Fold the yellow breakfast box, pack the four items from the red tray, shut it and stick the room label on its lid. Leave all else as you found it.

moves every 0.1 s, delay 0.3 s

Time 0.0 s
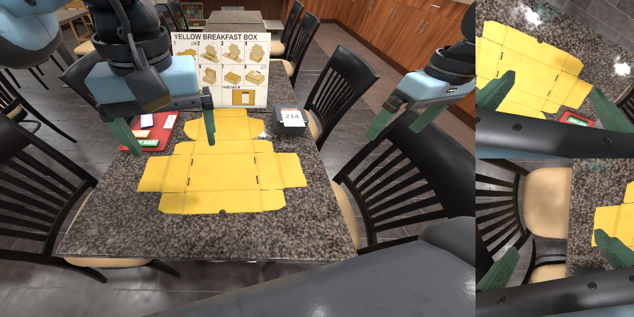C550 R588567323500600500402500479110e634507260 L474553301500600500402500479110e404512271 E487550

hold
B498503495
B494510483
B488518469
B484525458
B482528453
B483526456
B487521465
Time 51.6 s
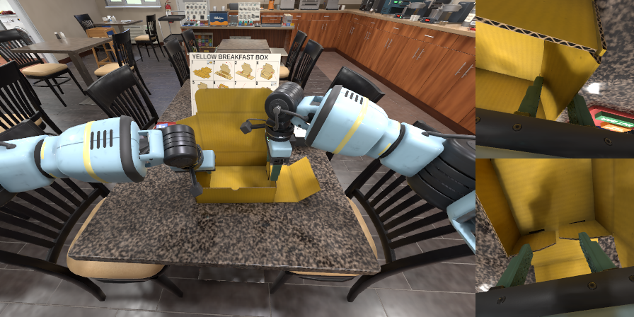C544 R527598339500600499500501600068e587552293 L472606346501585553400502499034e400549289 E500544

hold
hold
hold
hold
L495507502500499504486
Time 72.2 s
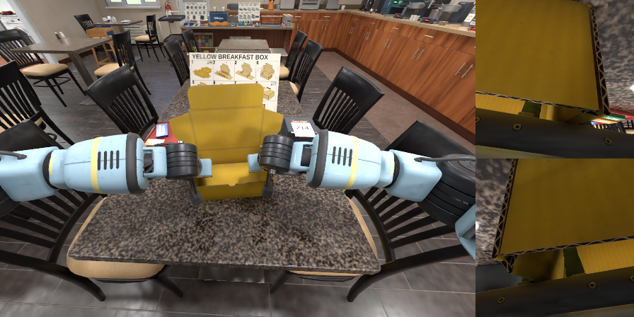C544 R523610353502581558401508492022e591558291 L467611348494582557400498492028e400551289 E500544

R507512503500501492500
R506515503500501496500
R505517503500501498497
R505519503
R505521503
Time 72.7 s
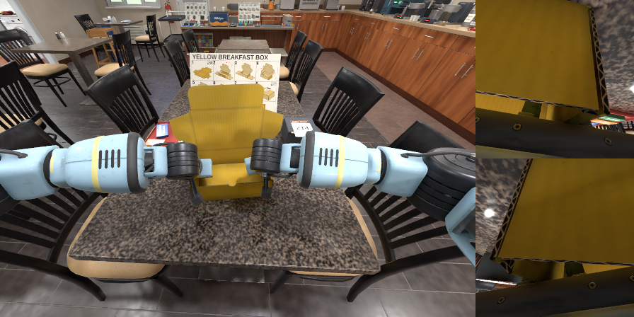C544 R525610353515579559403523492023e587556293 L467611348494582557400498492028e400551289 E500544

R505523503
R505523503500500499500
R505522503500500499500
hold
hold
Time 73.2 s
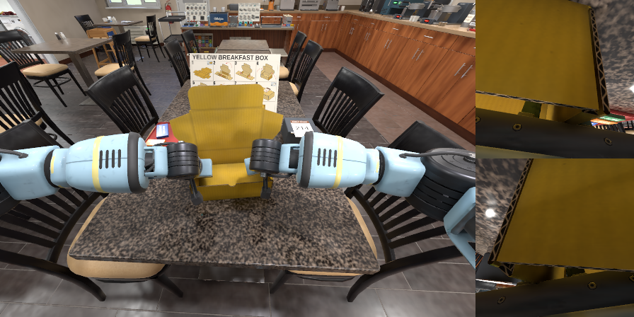C544 R525611353515580559403523493023e587557293 L467611348494582557400497492028e400551290 E500544

R502521504501500501500
R500521504501499503500
R499521504501499504500
R499521504501499503500
R499521504501499503500
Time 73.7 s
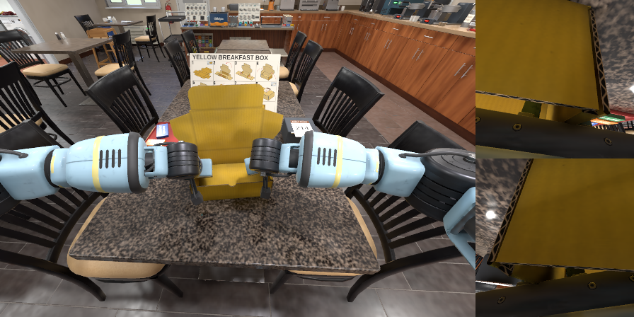C544 R525611353514581558403521493023e588557293 L467611348493582556400497492028e400551290 E500544

R498521504501499503500
hold
hold
R500515504502499499500
R500509504
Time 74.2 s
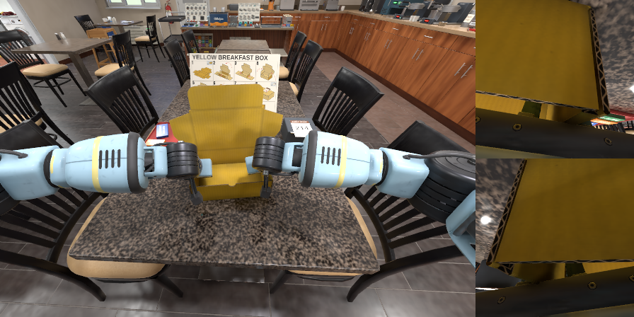C544 R524611353509582557401515493023e589558292 L467611348494582557400497492028e400551290 E500544

R500503504502499499500
R500498504502499498500
R501498504502499496500
R502500503502499495500
R503502502501500494500
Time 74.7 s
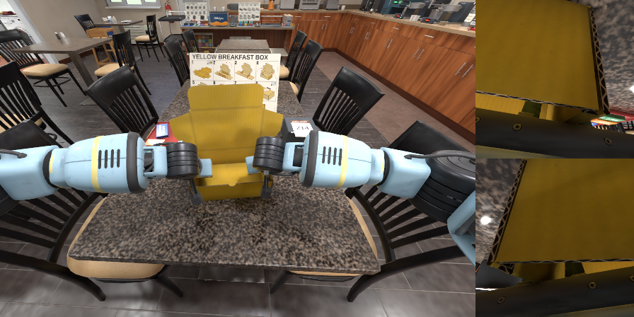C544 R524611353510581557402516493021e589557292 L467611347494582556400497492028e400551289 E500544

R504502502
R503502502
R500501501500500500500 L500501501500500500500
hold
hold
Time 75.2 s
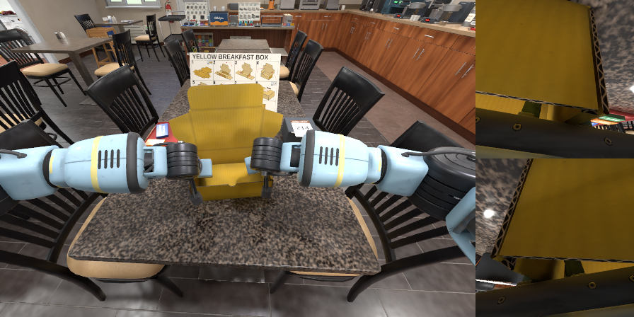C544 R525610353513580559403522492022e588556292 L467611347494582557400498492028e400551289 E500544

hold
hold
R501502502500501498500 L499507500
R502502503501501497500 L499511500
R503503503501501496500 L499512500
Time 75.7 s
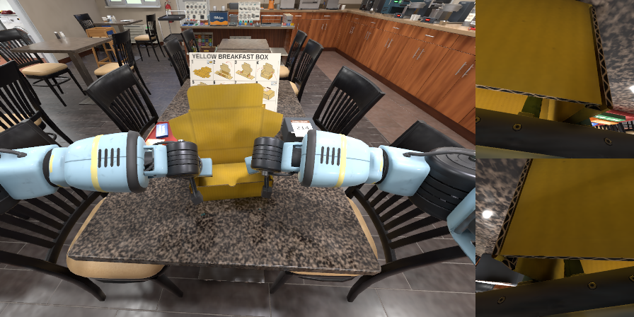C544 R524610353512580558403521491021e588556292 L467611347494583556400497492028e400551289 E500544

R505503503501501496500
R506503503501501496500
R507503504
hold
hold
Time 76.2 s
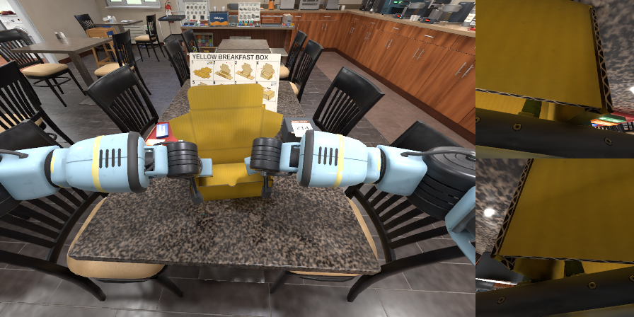C544 R525610353514580559403524491022e588556292 L467611347494583555400498492028e400551289 E500544

R502502503500501501500
R497499503499501505500
R497493503500501505500
R498487502
R500490501
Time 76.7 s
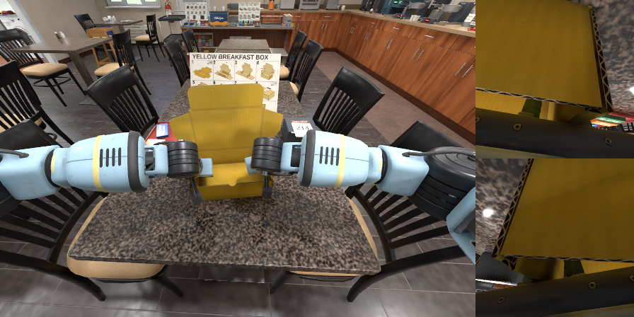C544 R524610353511581558402520491020e588556292 L467611347494583555400498492028e400551289 E500544

hold
hold
R500501501500500500500 L500501501500500500500
hold
hold
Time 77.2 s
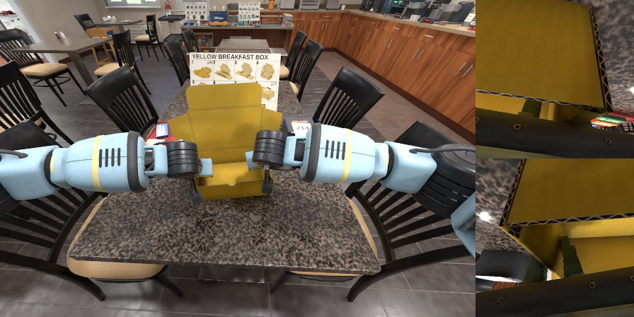C544 R524606354510580559402518492020e589554292 L467611347494583555400498493028e400551289 E500544

hold
hold
R499505500499500505505 L500506500
R499510500498500509500 L500509500
R500514500499500507500 L499509500
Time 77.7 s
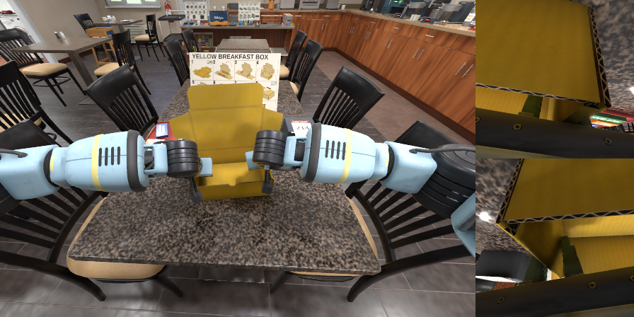C544 R524606353510580559402518492020e589554292 L467611347494583555400498493028e400551289 E500544

R501515500 L499509500
R500514500
R500516500
R500519501
R501521501
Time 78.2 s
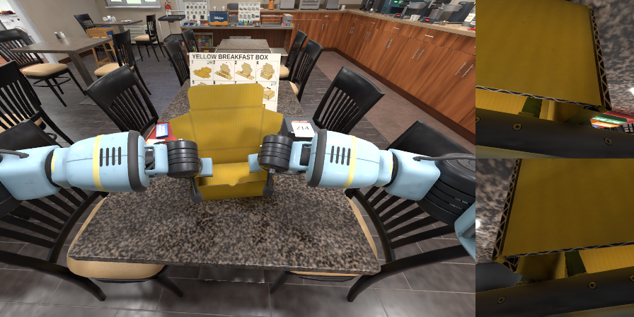C544 R523611354502582558401508492025e592558290 L467611347494584554400498493028e400551289 E500544

R501521501
R501521501
hold
hold
R501515503503500498500
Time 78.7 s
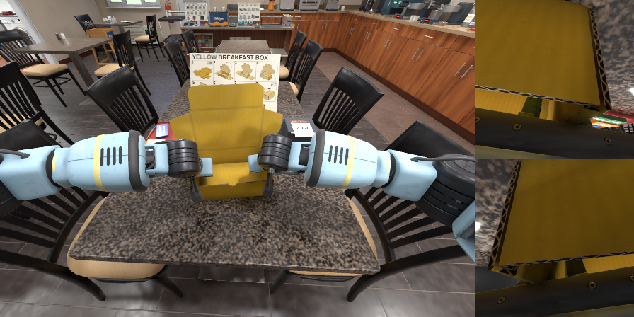C544 R523612354501583556401508491025e592558291 L467611348494584554400498493028e401552290 E500544

R502510503
R502509504504500497500
R503510504504501496500
R504510504504501496500
R504510504504501496500
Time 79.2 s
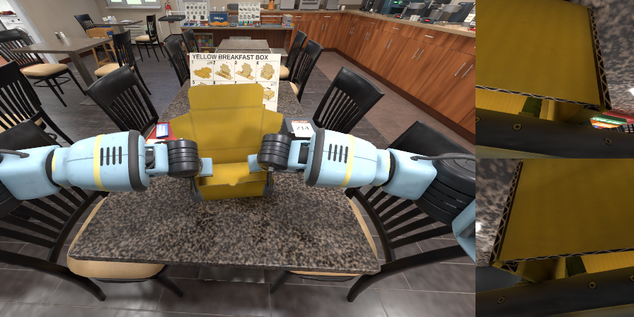C544 R523612353503583555401510490025e591558291 L467611347494584554400498493028e401551289 E500544

R505510504503501495500
R506510504503502494500
R507510504504502494500
R507510504504502494500
R508510504503502494500
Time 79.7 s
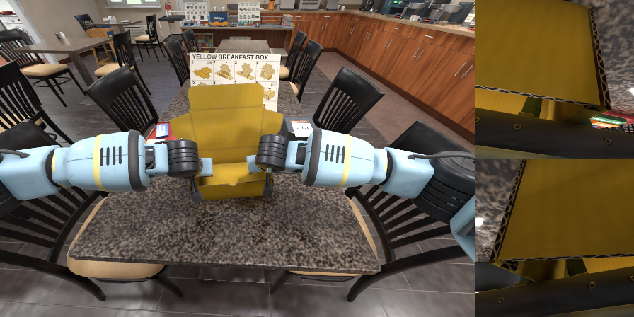C544 R524611353506583556402515489026e590557292 L467611348494584554400498493028e401552289 E500544

R508510504503502495500
R507510504503502496500
hold
hold
hold
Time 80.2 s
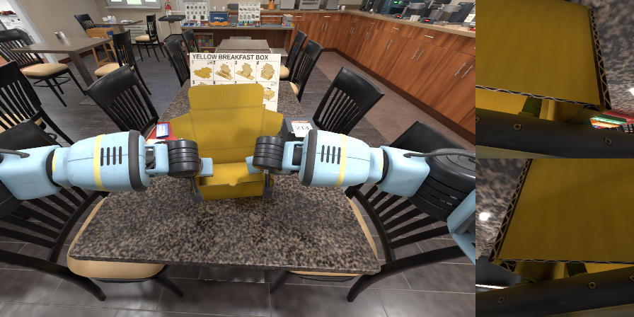C544 R524611354511581557403520490026e589556292 L467611347494584554400498493028e401552289 E500544

R506509504
R506508504
R506506504
R505505504
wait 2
R505506503
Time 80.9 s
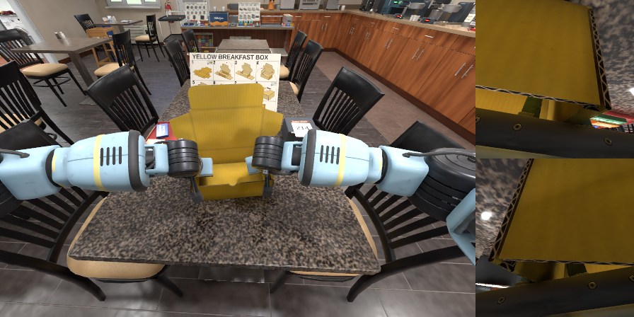C544 R525611353512581557403521490025e588556292 L467611347494584554400498493028e401551289 E500544

R506506503502501498500
hold
R506506503
hold
hold
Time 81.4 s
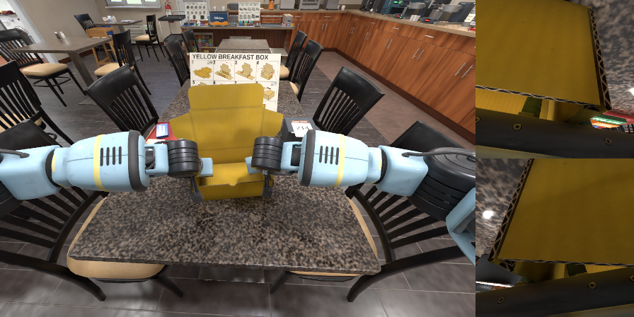C544 R525611354513581558403522491025e588556292 L467611347494584554400498493028e401551289 E500544

R507509503
R507513503
R508515503
R508517503
R508519503
R508521503
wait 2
R505515503502500499500 L500510501
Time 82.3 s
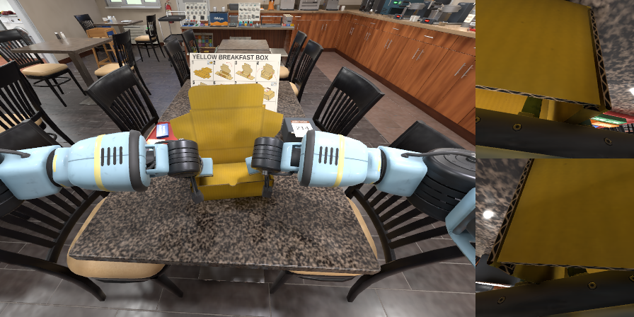C544 R525611354513581558403522491025e588557292 L467611348494584554400498492028e401552290 E500544

R503510503502500500500 L499511501
R502506503
R502503503
R503503504503500499500
R505503504503500498500 L499511501
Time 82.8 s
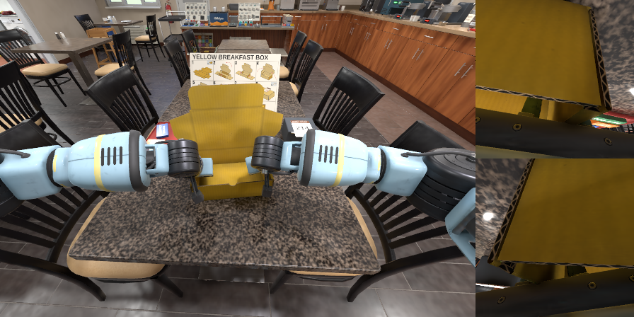C544 R525611353512582556403521491025e588556292 L467611347494584554400498492028e401552289 E500544

R506504503
R507504503502500498500
R507504503502500497500
R508504503
hold
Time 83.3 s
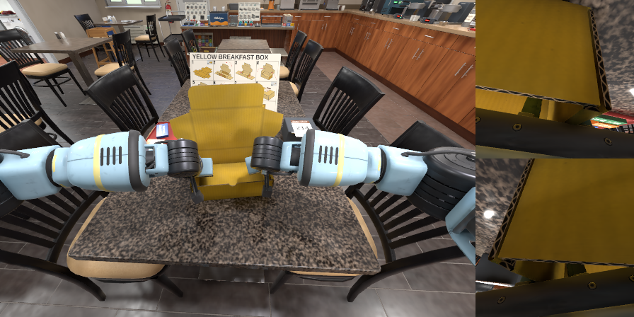C544 R525611354514580558403523491025e588556292 L468611347494584554400498493028e401552289 E500544

hold
R507509503
R507513503
R507516503
R507517503
R506518503
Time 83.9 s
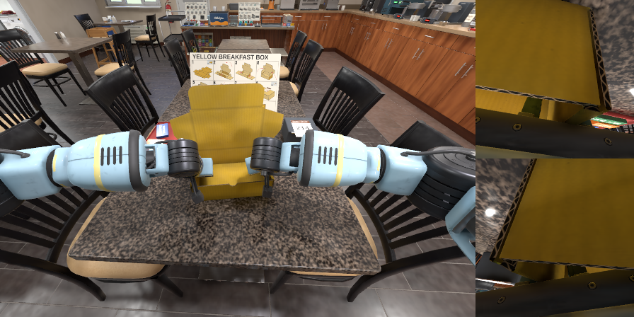C544 R526611354515580558403524491026e588556292 L468611347494584554400498493028e401552289 E500544

R506520503501501499500
R506520503
hold
hold
R502512503501500505515 L498506502503500500512
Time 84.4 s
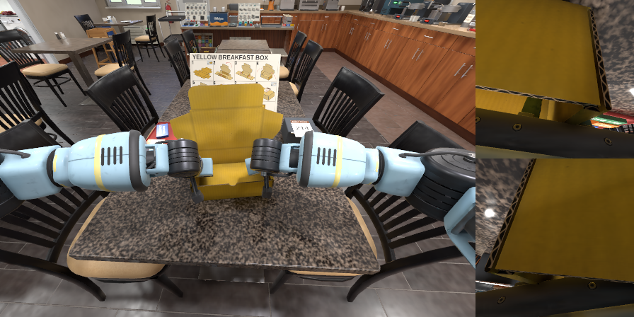C544 R525612354514580558403524491025e587557293 L467612348494584554400498493028e401552290 E500544

R498506503501500511500 L496502503
R495499503502501514500 L495498504504499500500
R494491502500500514500 L494492503
R496477497493500510500 L496479498495500499500
R499463491486500504500 L499464492486500497500e497475500
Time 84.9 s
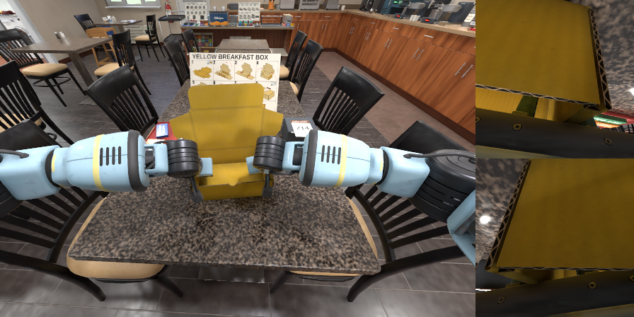C544 R524612353506583556401513492040e591557291 L467611347494584554400498492040e400551289 E500544

R503459489482500500500 L500458489481500497500
R506461487479500499500 L496460487480500497500
R516467485478500498500 L487466482479500497500
R524474484480500498500 L479473480480500498500
R518485490487500499500 L485484486487500499500
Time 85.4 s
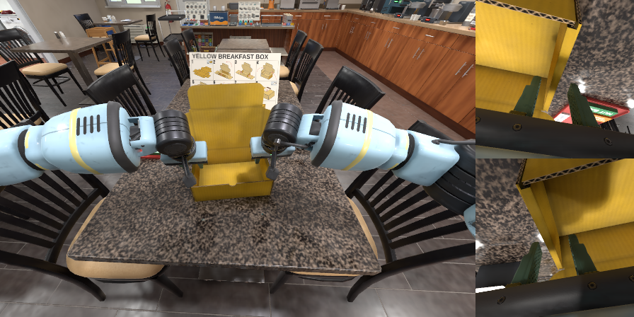C544 R524596349497593536400500492040e592547291 L465595344496593537400499492040e399541288 E500544

R507495496
hold
hold
L499500500
hold
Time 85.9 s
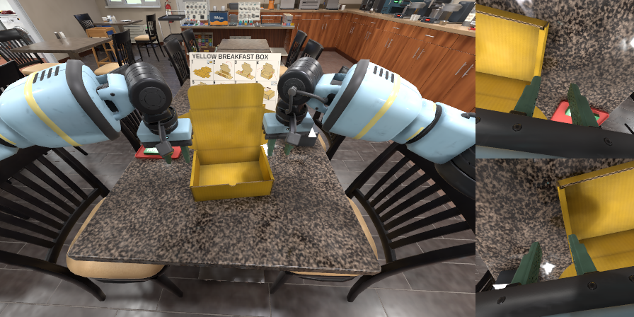C544 R531586344498599513400499491040e593543291 L459586337499599515400500492040e396538286 E500544

hold
hold
hold
R495497477503500500500 L481499498501500500522
R490493455505500500500 L463497495502499500500e471498481
R488491447505500500500 L455496494503499500500e467496476
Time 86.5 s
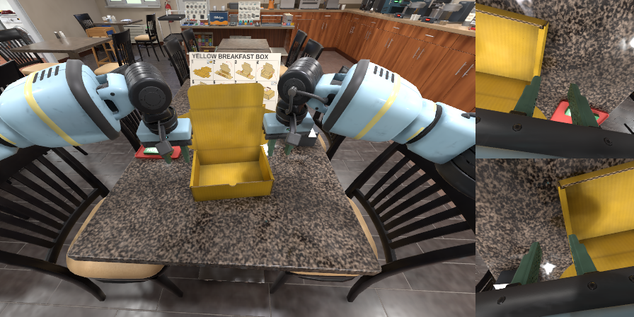C544 R531586344498599513400500491040e593543291 L459586337499599515400500492040e396538286 E500544

R488492449505499501500 L457496497503500500500
R490494455504499501500 L460499505503498500500
R492495463503500500500 L465501515502496501500
R494496475502500500500 L471502528501495501500
R497497485 L477504539501494500500
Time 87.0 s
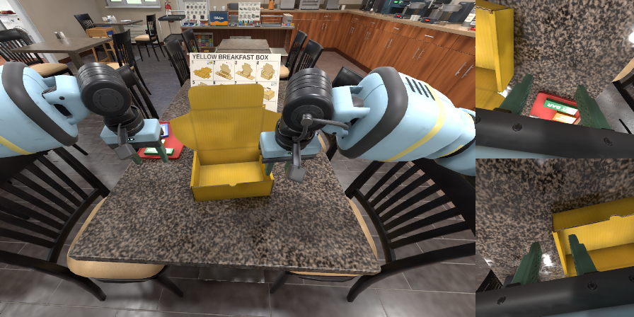C544 R525583319498597523400500490040e600542288 L437585337498598520401500490062e380538275 E500544

R499499494500500500500 L482506547500492500500
L485506551500491500500e530500525
L488506550501492501500e533499524
L489505547501493501500e538500525
L492504534501495500500
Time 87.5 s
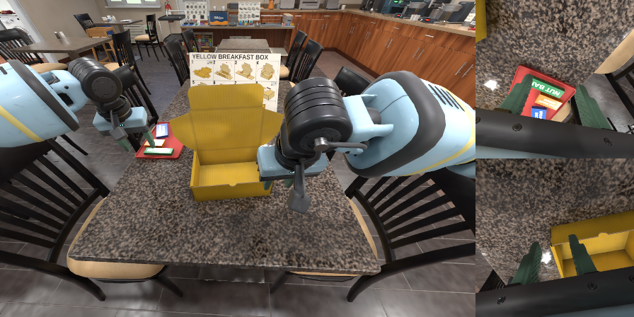C544 R523581311498597526400500491040e600541288 L424587358496598520403500477062e388539281 E500544

L497501515
hold
hold
hold
hold
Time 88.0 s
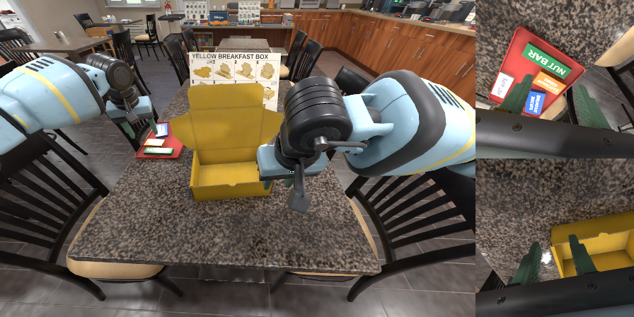C544 R523581311498597525400500491040e600541288 L421588372494598520405500470062e399539288 E500544

hold
hold
L500500499
hold
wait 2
L500500500500499500500
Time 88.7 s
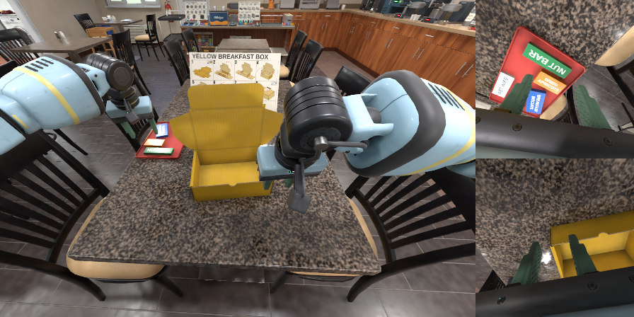C544 R523581311498597525400500491040e600541288 L421588372494598521405500470062e399539288 E500544

L498500499 B500500498
L496500498 B500500497
L494500497500499500500 B500500495
L492500496 B500500494
L491500495500499500500 B501500492
L489500495500498500500 B501500491
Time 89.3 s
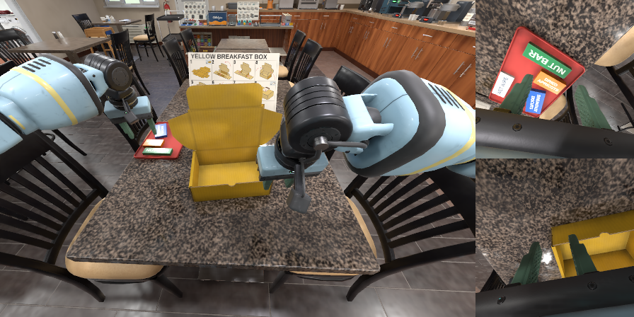C544 R523581311498597525400500491040e600541288 L419588371494598521405500468062e397539287 E500544

L487501494500497500500 B500500490
L486500492 B500500489
L484499491500498500500 B501501487
L483500491499497500500 B501501485
L482501490499496500500 B501500484
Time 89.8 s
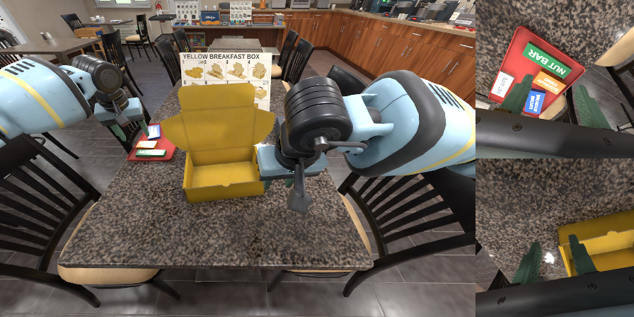C544 R523581311498597525400500491040e600541288 L413588368493598521406500465062e392540284 E500544

L481500488500496500500 B501500483
L480500486500497500500 B500500482
L478501486500497500500e483498486 B500500481
L477500485500496500500e483496484 B501500481
L477499485500496500500 B501501480
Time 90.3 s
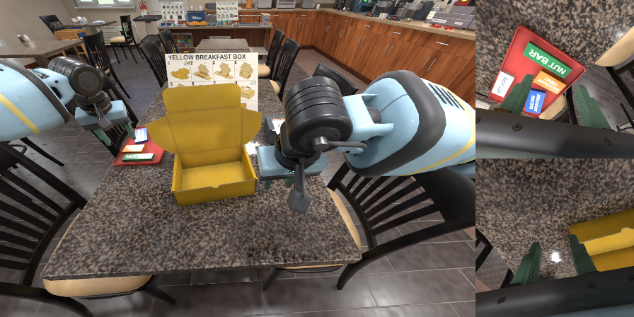C544 R523581311498597525400500491040e600541288 L403588362492598520409500459062e383540278 E500544

L476500484500496500500 B501501479
L475502482499495500500 B501500478
L475500481500495500500 B501500477
L476499481500495500500 B501500476
L476499480500495500500 B501501476
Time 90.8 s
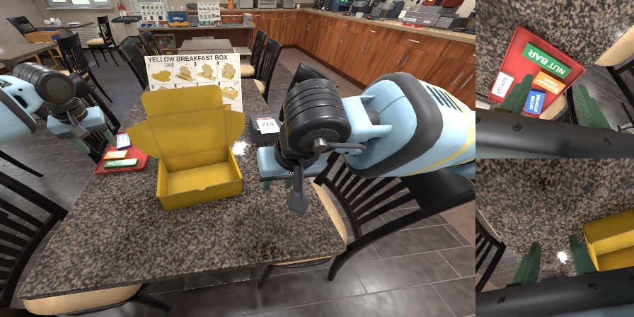C544 R523582311498597525400500491040e600542288 L390589353490598519412500452062e374540269 E500544

L475500479500496500500 B501501476
L475501479500496500500 B501500476
L476500478499495500500 B501500476
L477500477499495500500 B501500476
L476500477500495500500 B501501476
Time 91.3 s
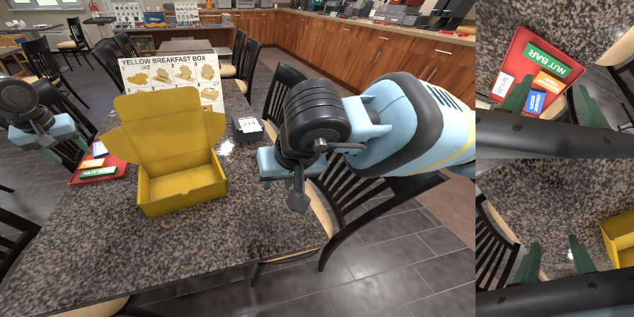C544 R523581311498597525400500491040e600541288 L376589342488598518417500445062e366541257 E500544

L476500477500495500500 B501501476
L478500477500495500500 B501500476
L479500477500495500500 B501500476
L480500477500496500500 B501500477
L480500477500496500500 B501501477
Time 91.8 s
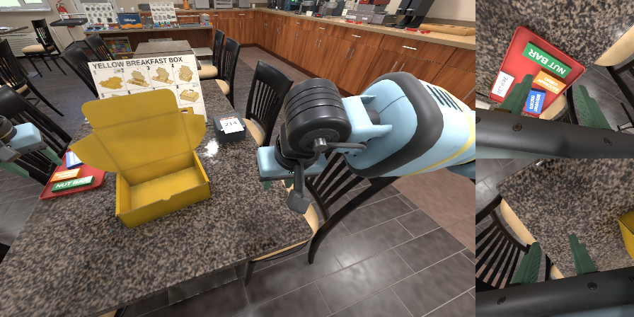C544 R523582311498597525400500491040e600541288 L363588330487598517422500437062e359542245 E500544

L481500477500495500500 B501501478
L482500478499496500500 B501500479
L483500478499496500500 B501500480
L485500479500496500500 B501500480
L485500480500496500500 B501500481
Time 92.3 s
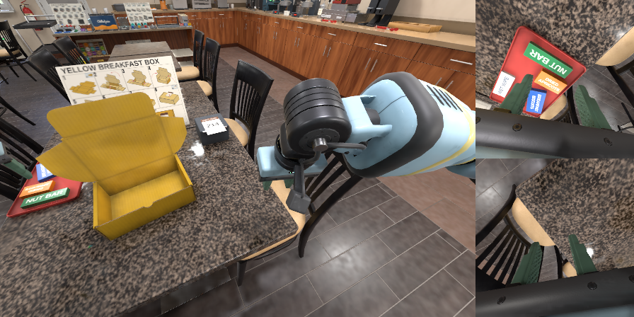C544 R523582311498597525400500491040e600541288 L352588317485598516428500431062e355543232 E500544

L486500481500496500500 B501501483
L488500482500497500500 B501501484
L489500483500497500500 B500500485
L490500484500497500500 B500500486
L491499485500498500500e499503487 B501500487
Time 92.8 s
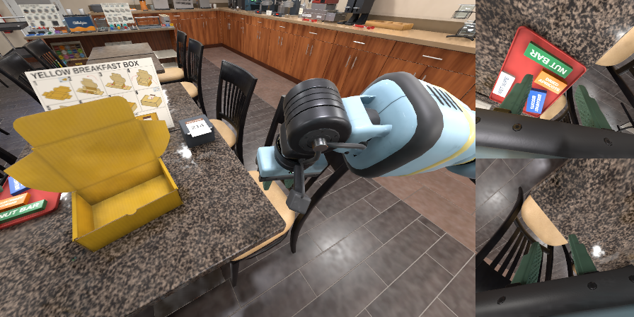C544 R523582311498597525400500491040e600541288 L344588306484598515433500426062e354543222 E500544

L492500487500498500500e499503489 B501500488
L493500489500498500500e499502491 B500500490
L494500490500498500500e499501492 B500500491
L495500491e499501494 B500500493
L496500494500499500500 B500500494
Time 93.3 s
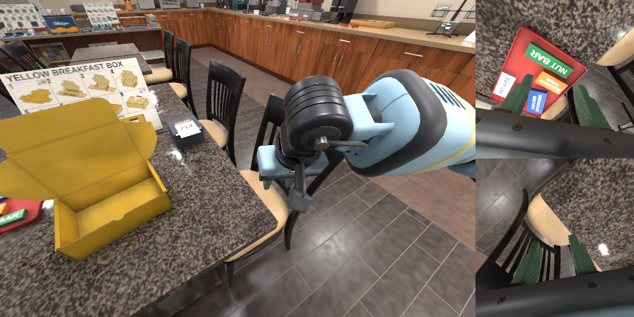C544 R523581311498597525400500491040e600541288 L340587298483598514436500423062e353542214 E500544

L497501495 B500500496
L498500497 B501500497
hold
L500500500
hold
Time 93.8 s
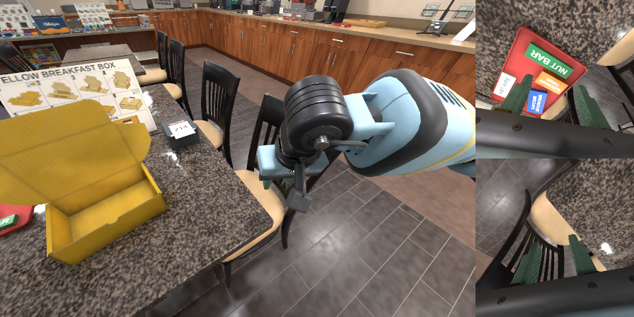C544 R523580311498597525400500491040e600541288 L337587295483598514438500422062e353543211 E500544

hold
hold
hold
L487506517
L474512534501500499500
L469516541
